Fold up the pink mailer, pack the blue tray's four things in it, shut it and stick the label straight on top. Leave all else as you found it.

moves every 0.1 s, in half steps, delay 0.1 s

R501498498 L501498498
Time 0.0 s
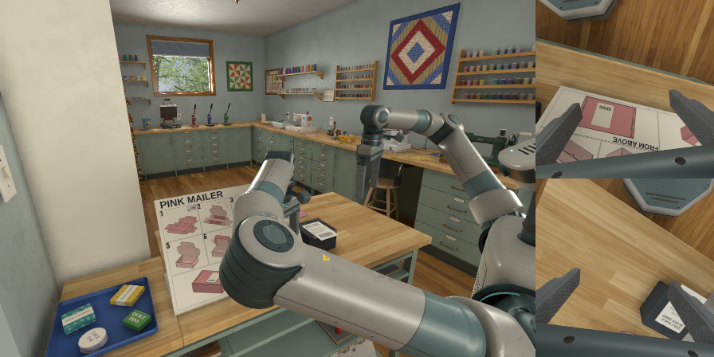C517 R588591477500600500437500422128e666539506 L507615414500600500437500422128e498560330

R501496498 L501496498
R501492498e497494501 L501490498e498494504
R503484499e497486501 L503482499e498486504
R503474499e497476501 L503474499e498476504
R503464499e497468501 L503466499e498468504
R501456498e496460500 L503456499e498460504
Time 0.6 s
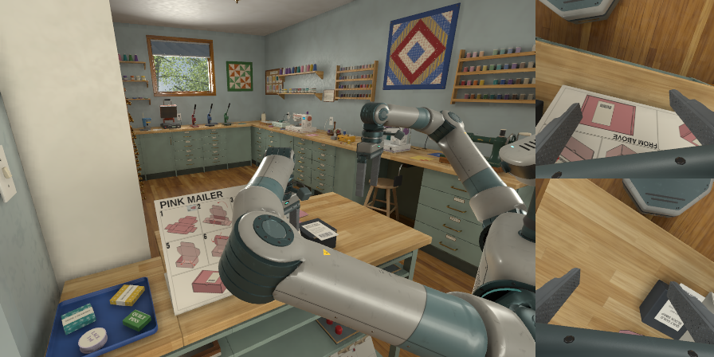C517 R588588477500600500437500422128e667535506 L507611414500600500437500422128e498556330

R501446498e496452500 L501446498e500452504
R501438498e496446500 L501438498e500446504
R501430498e496442498 L501430498e502440505
R501434498e496444500 L503434499e500442504
R503438499e496444500 L503438499e500444504
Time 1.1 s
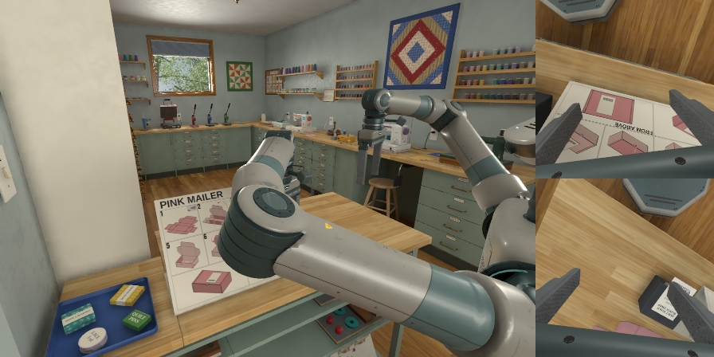C517 R588575477500600500437500422128e666524506 L507599414500600500437500422128e498545330

R503442499e497446501 L501442498e498446504
R503444499e497446501 L501444498e498446504
R502442496e496446500 L501442498e498446504
R502442496e496446500 L501442498e500446504
R501444498e496448500 L503442499e500448504
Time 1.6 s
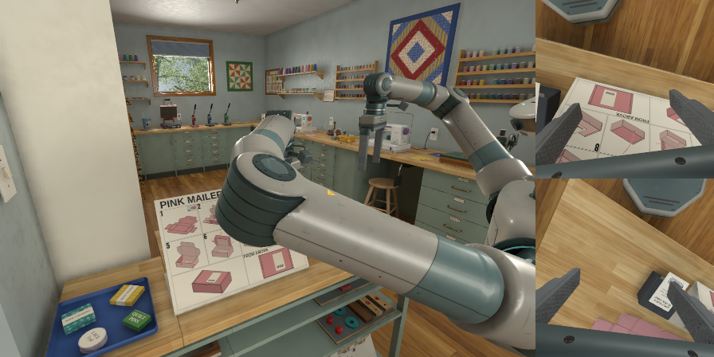C517 R588564477500600500437500422128e666513506 L507588414500600500437500422128e498534330

R501446498e496450500 L503446499e500448504
R503446499e495450502 L503446499e498450504
R503446499e496448503 L501448498e498448504
R503442499e496446503 L501444498e498446504
R501444498e496444503 L501444498e498446504
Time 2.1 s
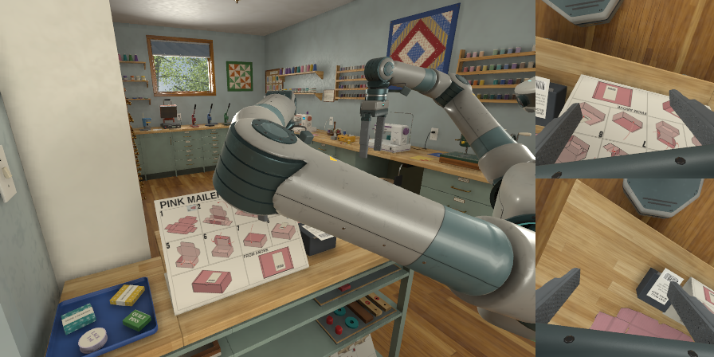C517 R588553477500600500437500422128e666502506 L507577414500600500437500422128e498523330

R501440498e496442500 L501440498e498444504
R501438498e496442500 L503438499e500444504
R501440498e496444500 L503438499e500444504
R504442497e496446500 L503440499e500446504
R504444497e496448503 L501444498e498448504
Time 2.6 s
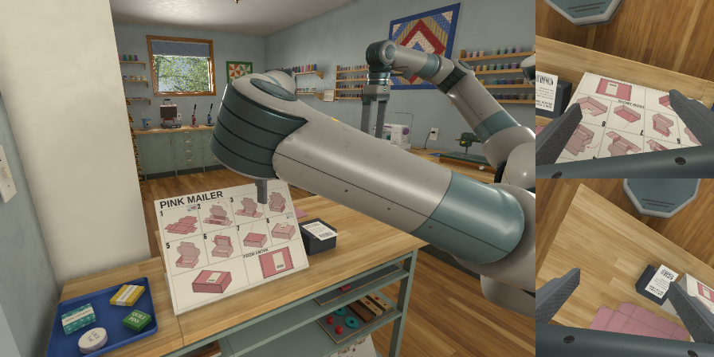C517 R588541477500600500437500422128e666490506 L507565414500600500437500422128e498511330

R503442499e496446503 L501442498e498446504
R501440498e495444502 L501440498e498444504
R501440498e496442500 L503438499e500442504
R502442496e496444500 L503442499e500444504
R504442497e496446500 L503444499e500446504
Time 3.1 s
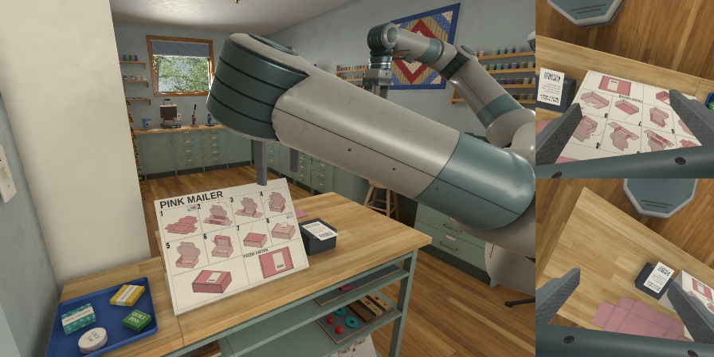C517 R588530477500600500437500422128e666479506 L507554414500600500437500422128e498500330

R503444499e496448500 L501444498e498448504
R503444499e496448500 L501444498e498448504
R501444498e495448502 L502444496e498448504
R501444498e495446502 L502444496e498446504
R501442498e495444502 L504440497e498444504
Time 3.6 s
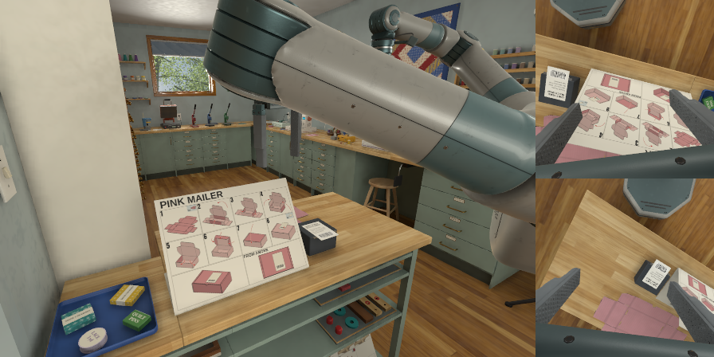C517 R588519477500600500437500422128e666468506 L507543414500600500437500422128e498489330

R503440499e496442500 L503440499e500444504
R504442497e496444500 L503442499e500446504
R504444497e496446500 L503444499e500448504
R502446496e495448502 L501446498e498448504
R501450498e494450504 L501450498e498450504
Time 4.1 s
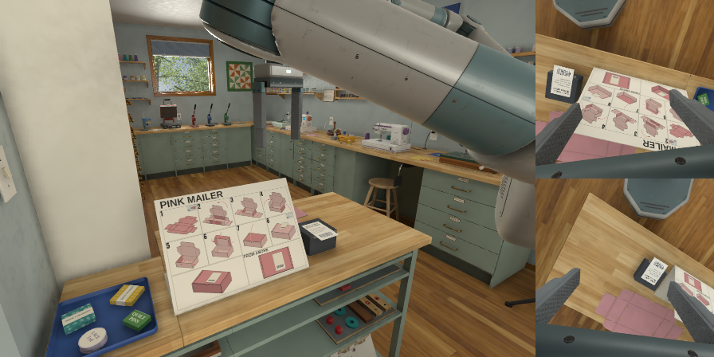C517 R588508477500600500437500422128e667456506 L507532414500600500437500422128e498477330

R501456498e496452504 L501456498e496452503
R503466499e496462504 L501466498e498462504
R503474499e496474503 L503474499
L504484497
hold
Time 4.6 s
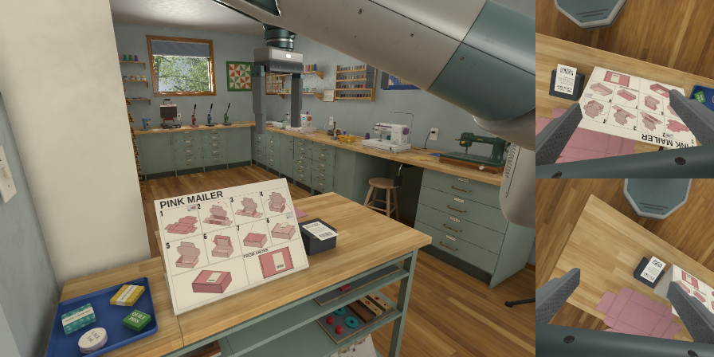C517 R588501477500600500437500422128e667449506 L507525414500600500437500422128e498470330

hold
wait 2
L501498498
L498500499501502503500
L495504502501506503500
L492508503502510505500
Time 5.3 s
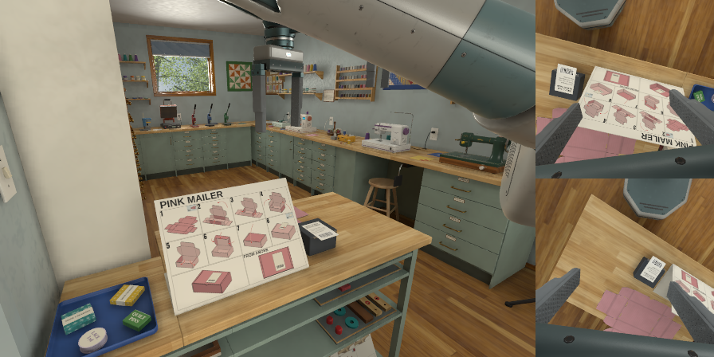C517 R588501478500600500437500422128e667449506 L507525414499600500436500423128e498470330

L487514505503514508500
L481518506503518513500
L478522509504522515500
L471526513503526517500
L468530515504530520500
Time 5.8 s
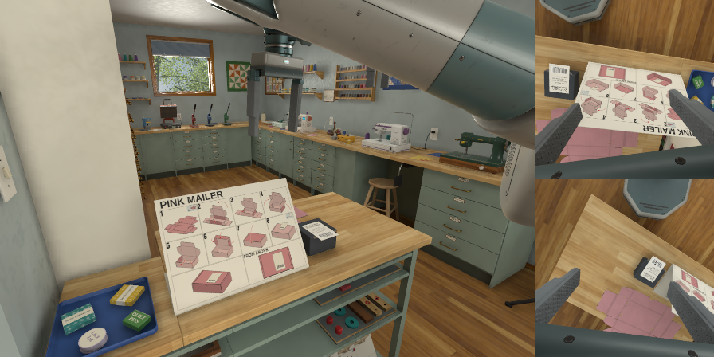C517 R588501477500600500437500422128e667449506 L503529416492600502427495432128e497472330

L465532516502536523500
L462534519503540526500
L460534523504546529500
L459534524502550532500
L459532529501554534500
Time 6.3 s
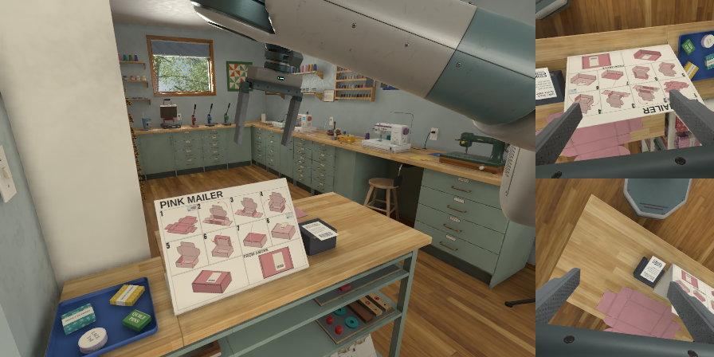C517 R588501478500600500437500422128e667449506 L494537420476597509413482455128e496476331

L459532533499558538500e488536505
L462530537498562539500e488540505
L464526540497568543500e488542505
L471524546495570547500e489538504
L476518548493574550500e489542504
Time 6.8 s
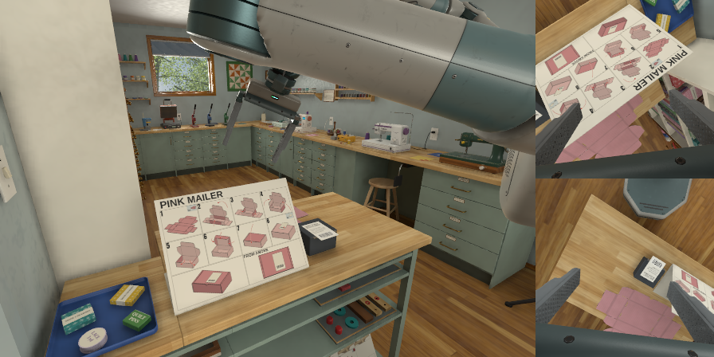C517 R588501478500600500437500422128e667449506 L486543428456587522410456496128e494483331

L485516553491576554500e489544504
L495510555490580557500e489544499
L505504558490582562500e490544497
L514498563491582564500e490550497
L525492568495578564500e491546496
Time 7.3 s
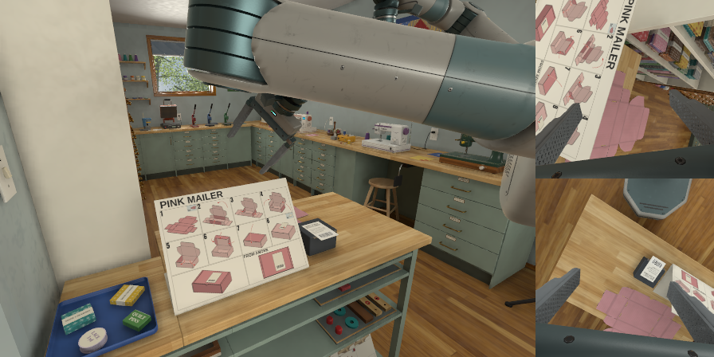C517 R588501478500600500437500422128e667449506 L485545439443569544446428543128e492491331

L532486571501574561500e491550491
L536478576513570555500e493546483
L535474578523564545500e494538475
L536476571531558533500e495532469
L539480561531554522500e496530467
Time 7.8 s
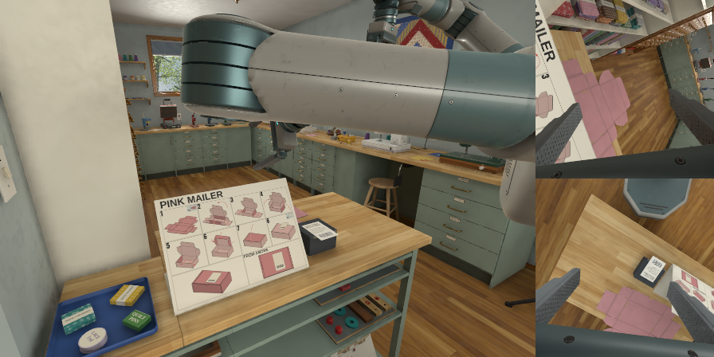C517 R588501478500600500437500422128e667449506 L490542455450543575499413550128e490499328

L545490549530554515500e497526465
L552502535525556512500e498524463
L563516518517558511500e500524460
L571532501511560510500e501522462
L577550484504560511500e501520462
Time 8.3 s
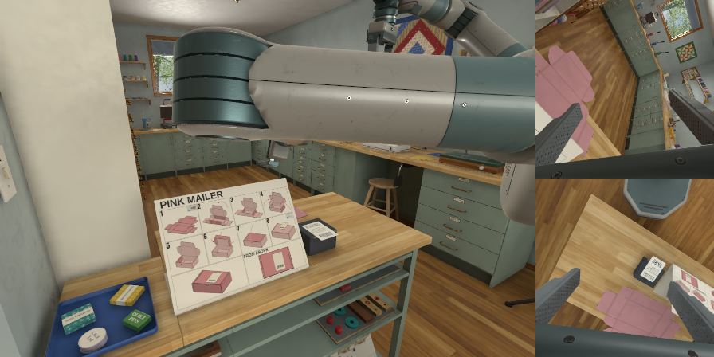C517 R588501478500600500437500422128e667449506 L501543462480526594523408531128e490504320

L583566467496562512500e502518465
L591580451489564513500e502520465
L598584437485564513500e502516468
L612580426483568516500
L627572418480570517500e501506480
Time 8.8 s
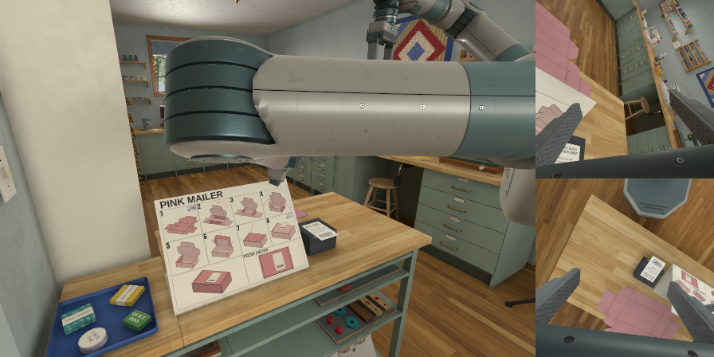C517 R588501477500600500437500422128e667449506 L519558454519532593543412521128e491507313

L638558410480574519500e501504489
L643548401478576522500e500500496
L635542393478574527500e500498500
L618540387476572531500e499496502
L593544383474568534500e498496504
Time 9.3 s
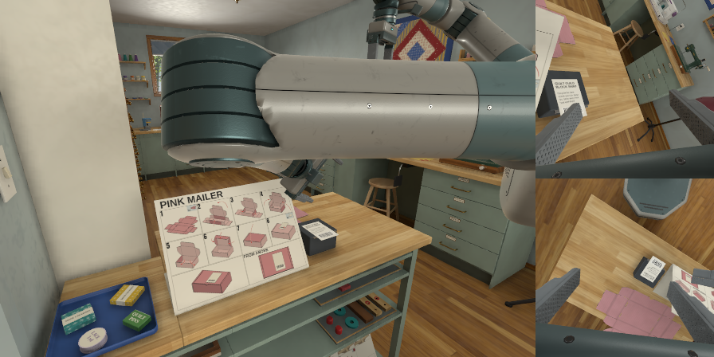C517 R588501477500600500437500422128e667449506 L546569434554550568564423506128e491506311

L565548381474562539500e500498504
L540550383473556540500e500496509
L517552388473550542500e498494504
L495548397474544543500e499494506
L477546406475538546500e499492511
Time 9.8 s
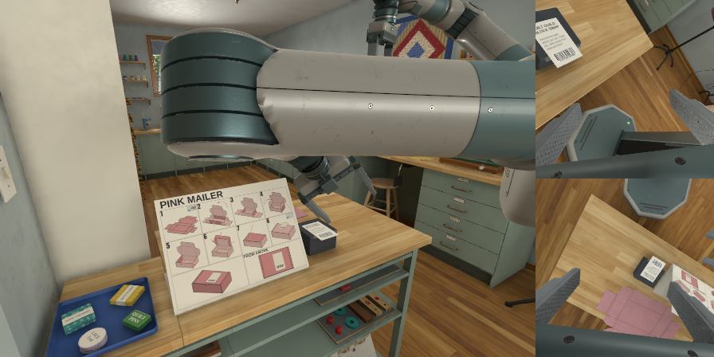C517 R588501477500600500437500422128e667449506 L554579411557575534582443490128e491505311

L464540415477532547500e499494506
L452532425477528547500e497494510
L446526433480522546500e499494511
L439520443481518542500e499494506
L438514449484516541500e500496509
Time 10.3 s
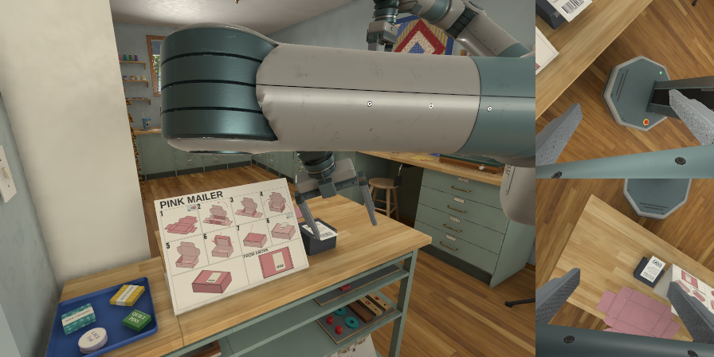C517 R588501477500600500437500422128e667448506 L545586396535593513593468480128e491504311

L438508458486512538500e500496509
L442502465489510537500e499494506
L445500471490508533500e499496506
L452496476492506530500e499498506
L458494481494504526500e499498506
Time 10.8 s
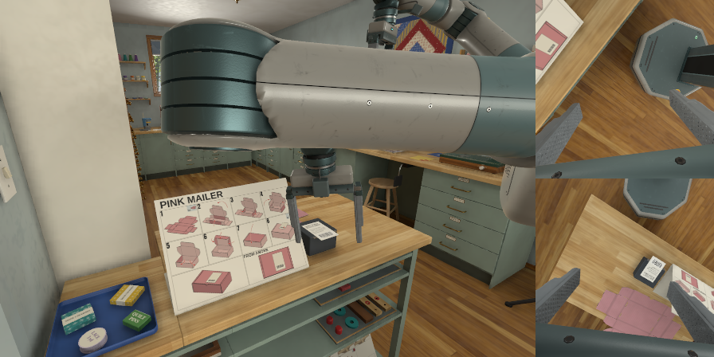C517 R588501477500600500437500422128e667449506 L533587389512599503596490475128e491503311

L465494485495502520500e499498502
L473494487497502516500e501498503
L480494490496502512500e499498502
L489496495
hold
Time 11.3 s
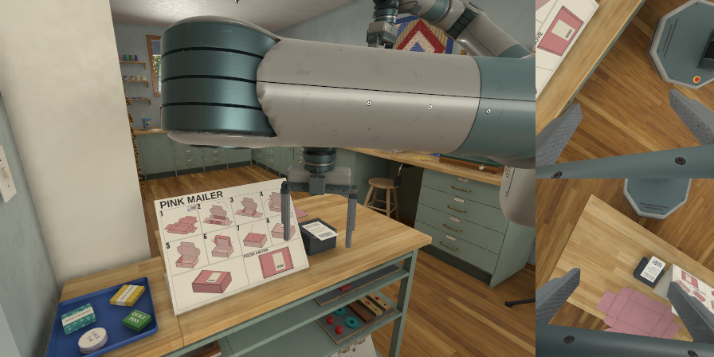C517 R588501477500600500437500422128e667449506 L527587387501600500596499474128e491503311

hold
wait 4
L504496497
hold
L504496497
hold
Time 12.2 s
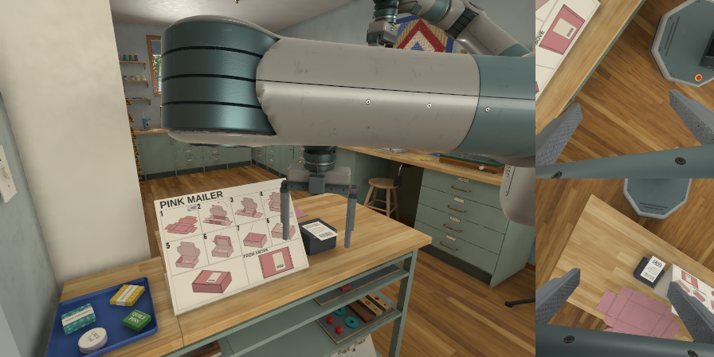C517 R588501477500600500437500422128e667449506 L527586387500600500596500474128e491502312

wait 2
R501498498
R497500501
R491504505503500504500
R483508512504502506500
R476514517505502507500
R468518524505504509500
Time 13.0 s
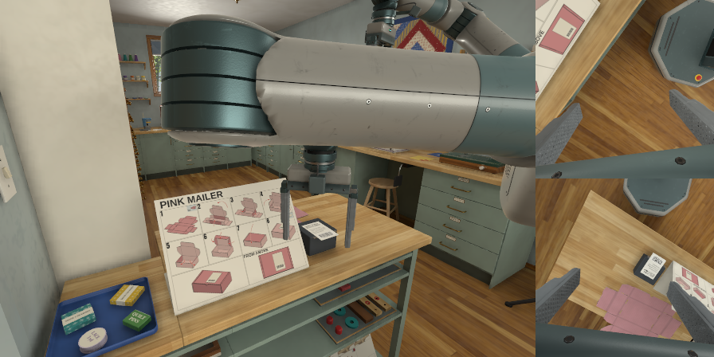C517 R585502479498600501437500423128e666449507 L527586387500600500596500474128e491502312

R460522532508504511500
R453526537509504513500
R445528544510504516500
R436532549511504519500
R429534554514504520500
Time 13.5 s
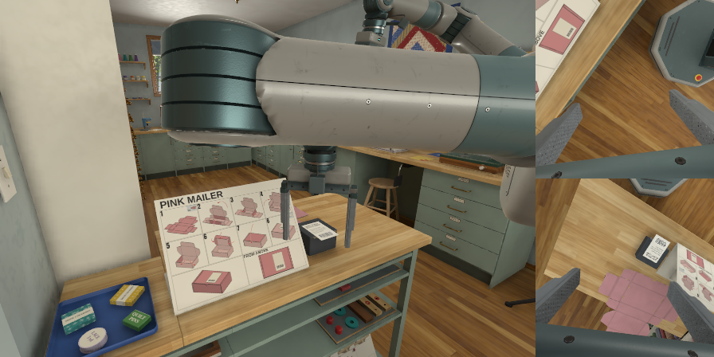C517 R575508487489599507434498424128e662453509 L527586387500600500596500474128e491502312

R423538560516502521500e471538519
R417540564517502524500
R413542568518502527500
R408542573520500528500
R407544575522498528500
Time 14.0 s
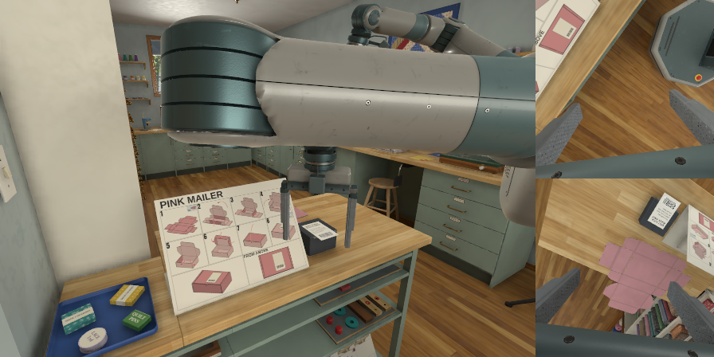C517 R558516500474595518434496425128e657460512 L527586387500600500596500474128e491503312

R404544577523496529500e464554523
R402546577525496530500e464560523
R400546576527494531500e464564523
R399548573529490532500e465566521
R401546569529488532500e466568519
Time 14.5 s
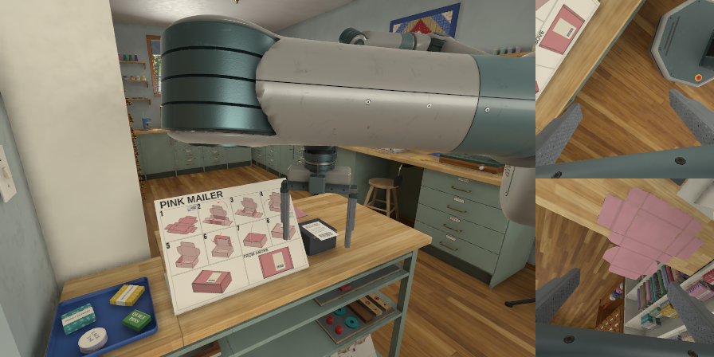C517 R537526515455583532437496422128e650471516 L527586387500600500596500474128e491502312

R402546563531484531500e466574519
R406548554531482531500
R407550543532478529500
R412552534533474528500
R413550522535470528500
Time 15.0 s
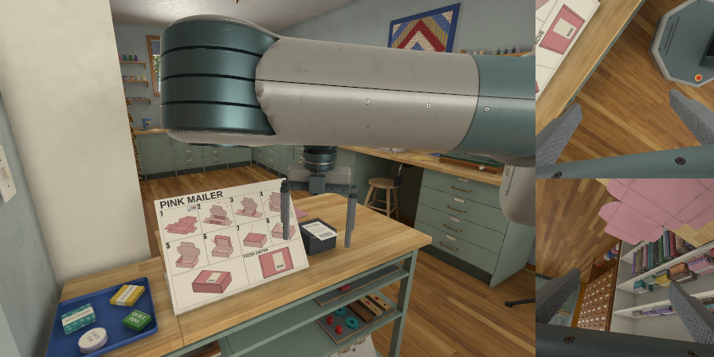C517 R517536526435565540448501414128e644485519 L527586387500600500596500474128e491502312

R419548507536466527500
R422544491537462525500
R426534474539458524500e476576504
R427524457541452525500e479564501
R431512441544448524500e479554498
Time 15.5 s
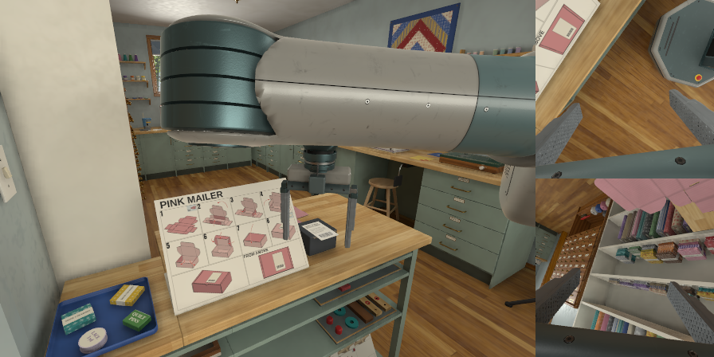C517 R501544525416542534471517406128e640500521 L527586387500600500596500474128e491502312

R438500427546444520500e479540497
R445490413549440518500e476532495
R454486399553436515500e478518494
R463486390556434510500e475510492
R475494387558432504500e476496490
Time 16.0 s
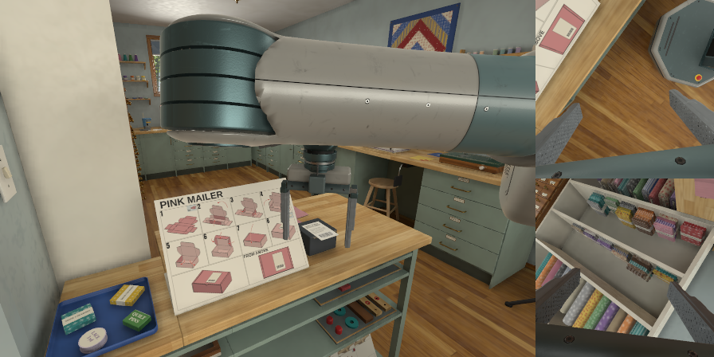C517 R489543508403524506506548412128e636505520 L527586387500600500596500474128e491502312

R488504389560432501500e474490489
R499520397563434495500
R512538408563436489500
R524556425564440483500
R535570442564444478500e477484489
